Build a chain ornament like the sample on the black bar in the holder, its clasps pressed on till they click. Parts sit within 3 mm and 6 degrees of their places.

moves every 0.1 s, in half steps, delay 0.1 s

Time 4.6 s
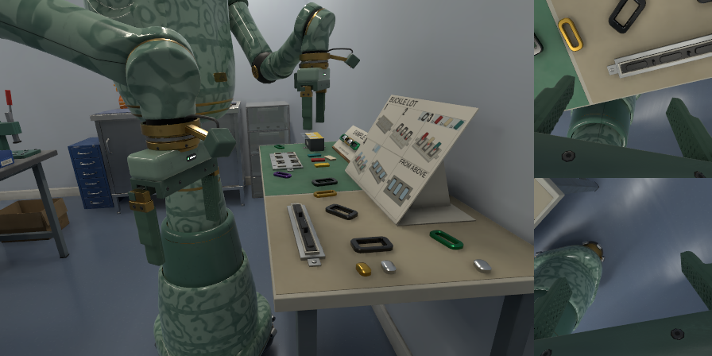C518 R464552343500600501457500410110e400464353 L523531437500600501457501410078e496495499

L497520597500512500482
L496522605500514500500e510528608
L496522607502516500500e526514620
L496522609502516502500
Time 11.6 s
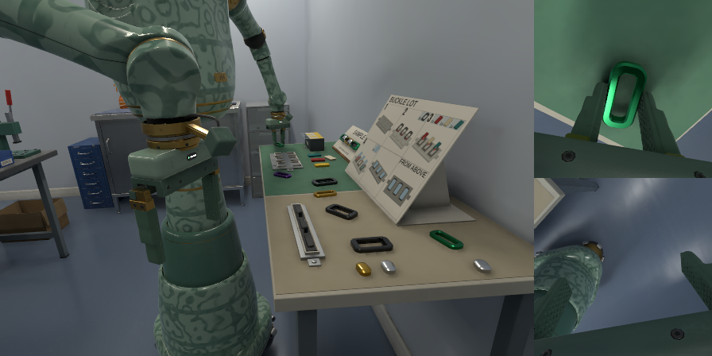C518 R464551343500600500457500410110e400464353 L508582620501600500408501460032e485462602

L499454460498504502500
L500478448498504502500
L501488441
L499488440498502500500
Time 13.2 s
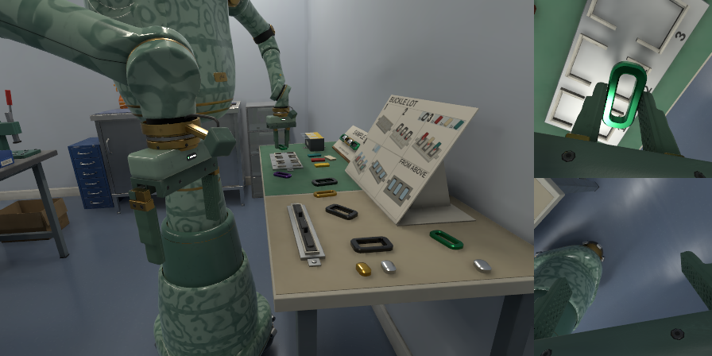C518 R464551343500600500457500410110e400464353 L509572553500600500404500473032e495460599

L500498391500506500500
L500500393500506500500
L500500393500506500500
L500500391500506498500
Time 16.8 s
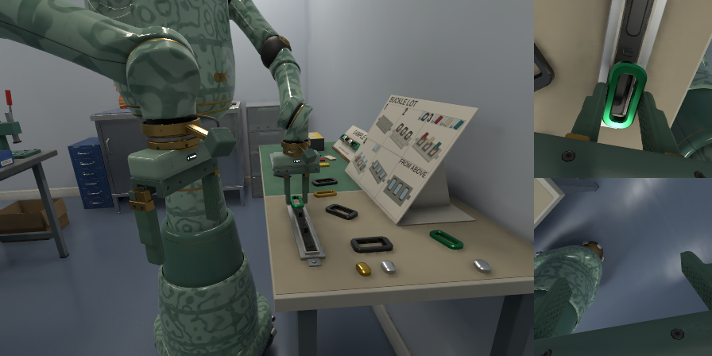C518 R464552343500600500457500410110e400464353 L511579430500600500400500496032e502485491

L502512500
L500512500
L500510500
L502510500
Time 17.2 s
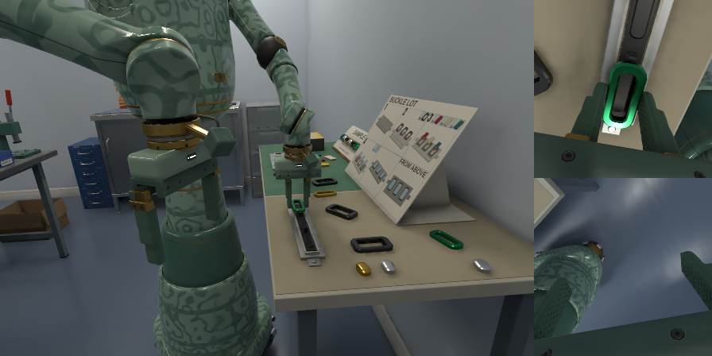C518 R464552343500600500457500410110e400464353 L512582430500600500400500496032e499485488

L500510500
L498508500
L500506500
L500506502500500500500
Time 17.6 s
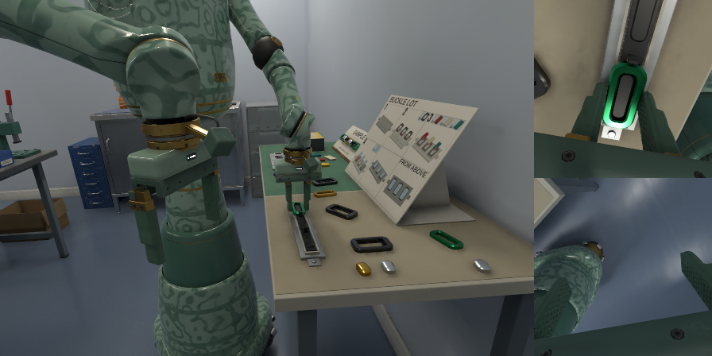C518 R464551343500600500457500410110e400464353 L512583429500600499400500496032e497485486

hold
hold
L500506502500498500520
hold
L498504502500500500500
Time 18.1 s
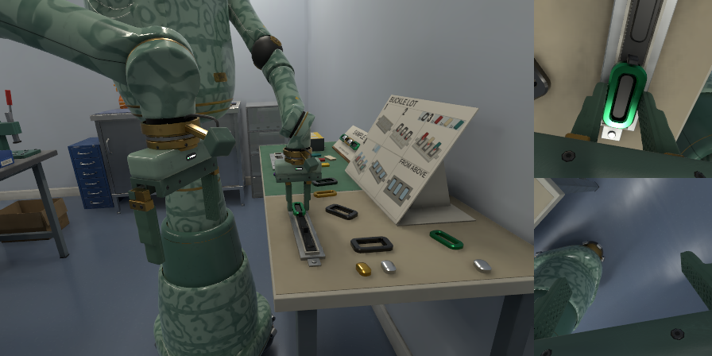C518 R464551343500600500457500410110e400464353 L512584430500600499400500496043e496485486

hold
L500490502
L500476500
L502464502
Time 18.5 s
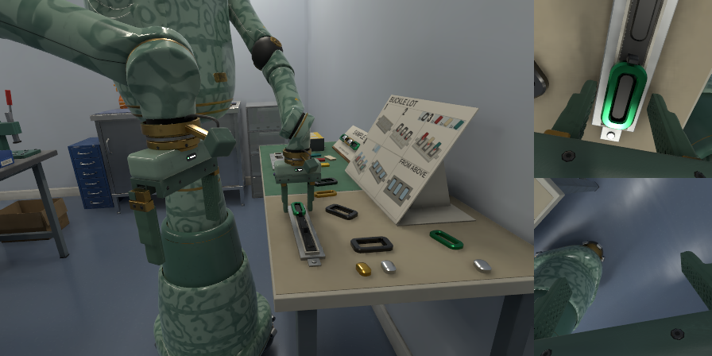C518 R464551343500600500457500410110e400464353 L512584430500600499400500495052e497486486

L500454502
L500454502
L498462502
L498476500
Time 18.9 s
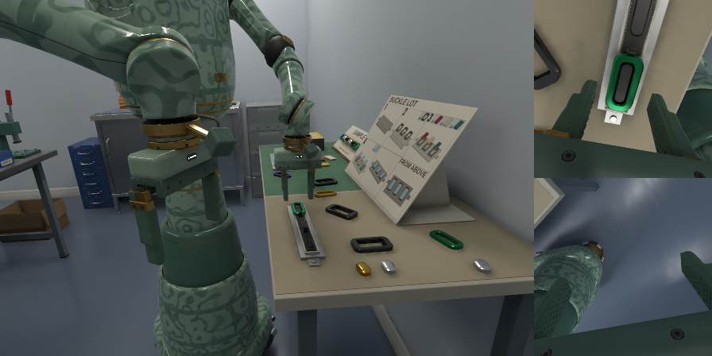C518 R464551343500600500457500410110e400464353 L512574430501600499400501495052e507484494

L498490500
hold
hold
L500498500
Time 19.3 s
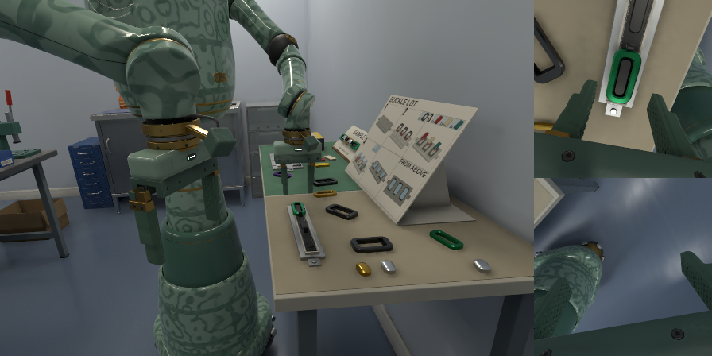C518 R464552343500600500457500410110e400464353 L512572430501600499400500495052e508484494

B500499504
B500496512
B499493521
L500500500 B499491529
B499489537
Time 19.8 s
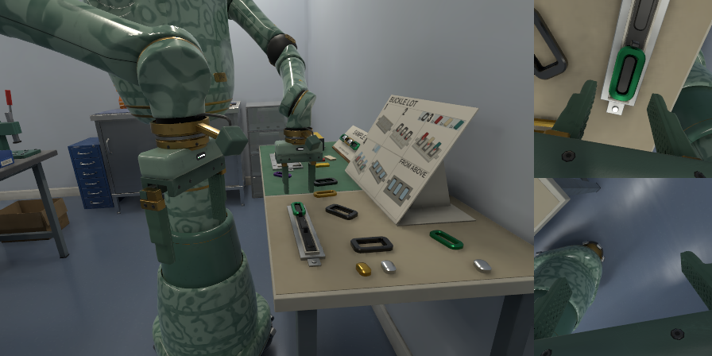C518 R468551343500600500460500408110e404464350 L513572431500600499400500492052e507484496

B499486545
B499484553
B499482559
B499479565
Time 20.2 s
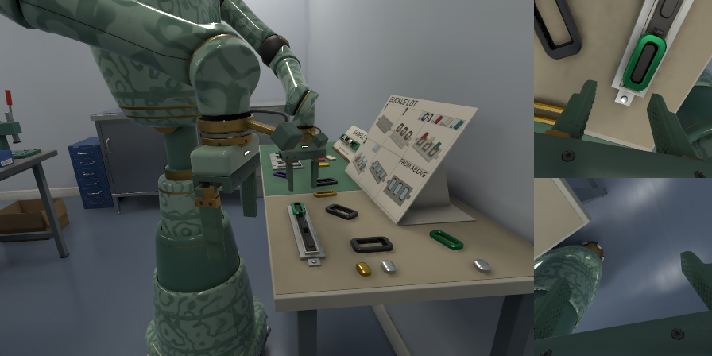C518 R483551344500600500473500404110e418464343 L516572437501600499402500479052e501484500

B499478570
B500477574
B500476578
B499475582
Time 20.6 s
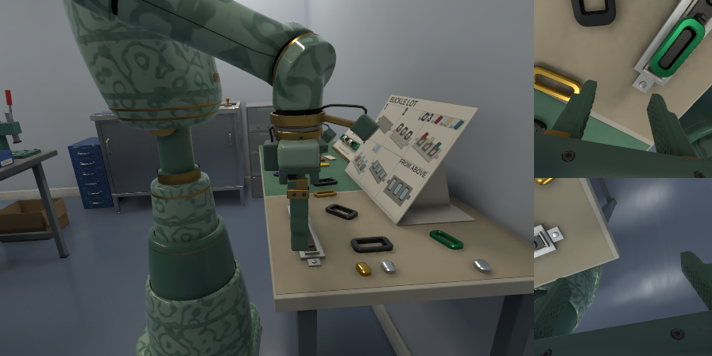C518 R506552349500600500493500400110e443464335 L519572447501600499409500460052e492484506

B499474583
B499474583
B499474583
B499474582
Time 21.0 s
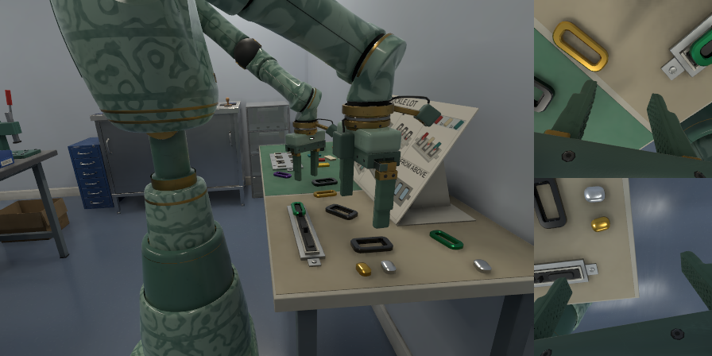C518 R531551361499600500518500402110e474464332 L520572460501600500421500438052e480484510

B499475579
B500476577
B500478572
B499479569
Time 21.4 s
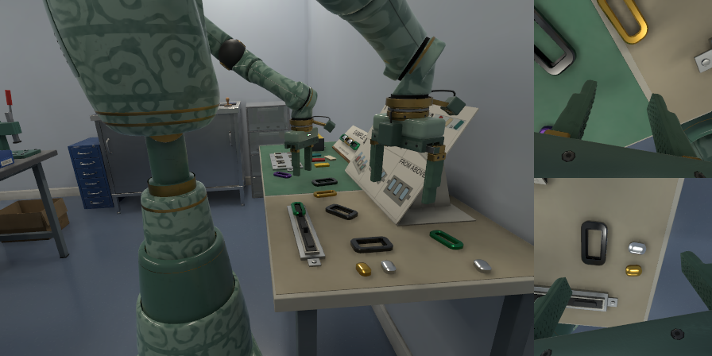C518 R553552378499600500541500409110e504464337 L519572472501600500438500421052e467484511

B499481562
B499483555
B499485549
B499487542
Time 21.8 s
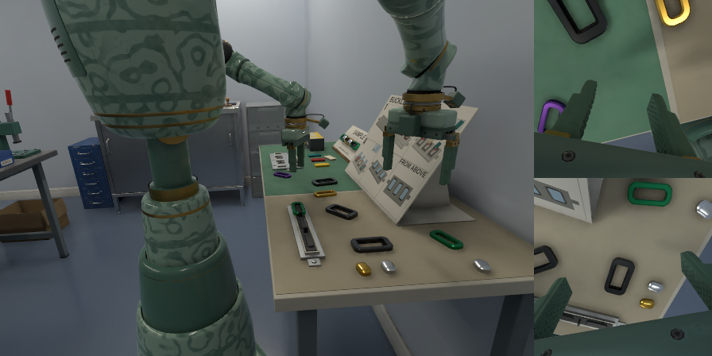C518 R566552396499600500557500418110e526464345 L515572481501600500454500411052e457484510

B499489534
B499492526
B500495517
B500497508
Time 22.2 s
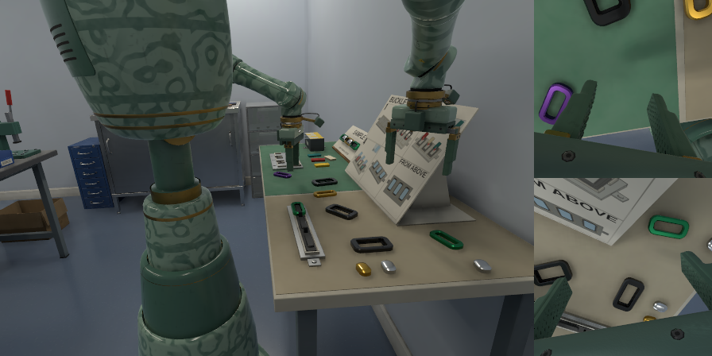C518 R573552406499600500566500425110e538464352 L513572486501600500464500407052e452484508

hold
hold
R477502513500506500460 L485482506500510500500
R457508531500512500460 L469464512500520500500
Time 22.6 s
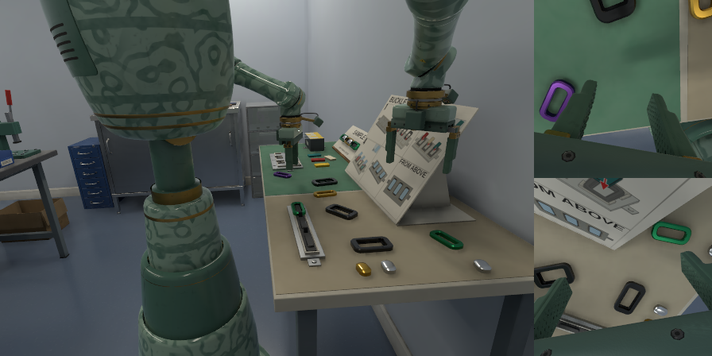C518 R573552408499600500567500426110e539464353 L512572486501600500465500406052e451484508

R443512551500516500460 L456450517500526500500
R439516563500520500478 L452446518500530502500
R438522574500522500500 L458450517500528502500
R442524577500522500500 L467464512500520502500
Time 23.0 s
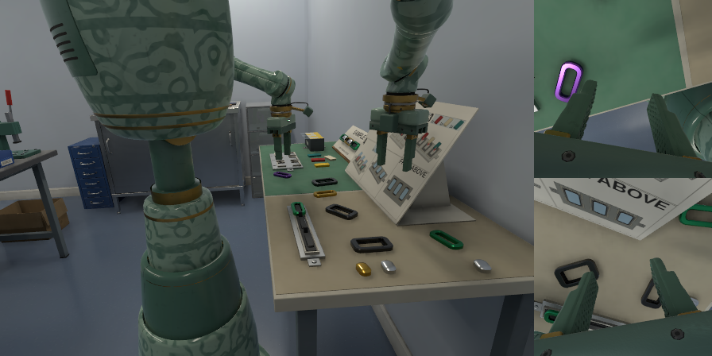C518 R562554418499600500557500418053e539468356 L504562489501600500449501414052e444481521

R443524579500522500500 L481478506500512502500
R443526579500522500500
R447530579500522498500
R449532578502522498500
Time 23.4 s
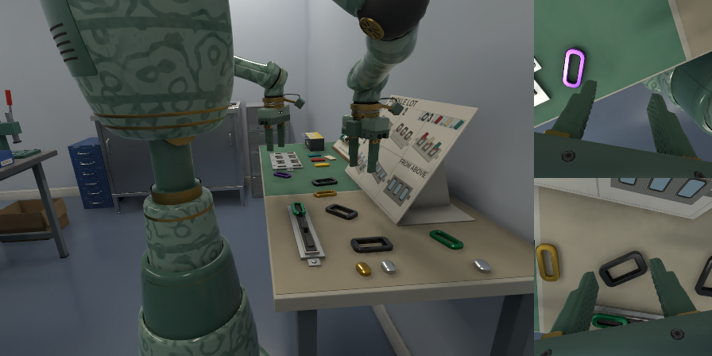C518 R550560434499600500543500410053e537479368 L500557491501600500441501419052e442479527

R449534580502522500500
R453538578500522500500
R458542571500520500500
R465542560502518500500
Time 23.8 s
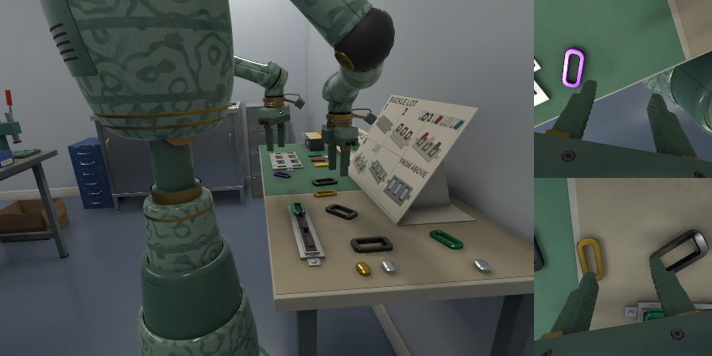C518 R539568451500600499527500404053e532489383 L500557491500600500441500419052e442479527

R478544539502514498500
R488542517500512498500
R494526505
R500508500502502500500
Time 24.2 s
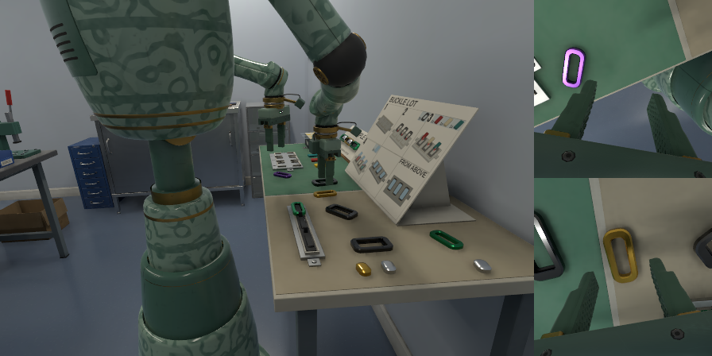C518 R534577460500600499516499401053e526495394 L500557491500600500441500419052e442479527

hold
hold
R500514500500500500492
R500530500
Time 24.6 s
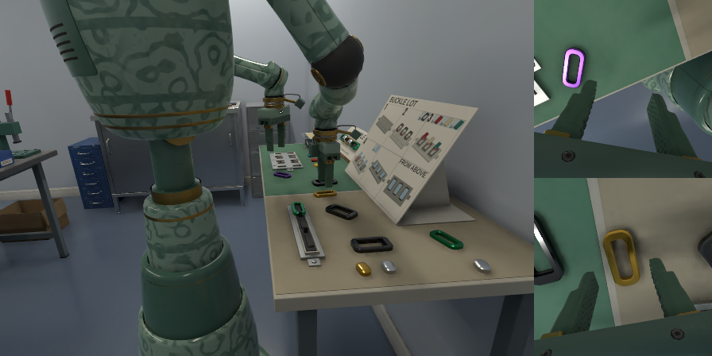C518 R534578460500600500515500401053e526495394 L500557491500600500441500419052e442479527

R500534500
R500530500
R500522498
R500514498
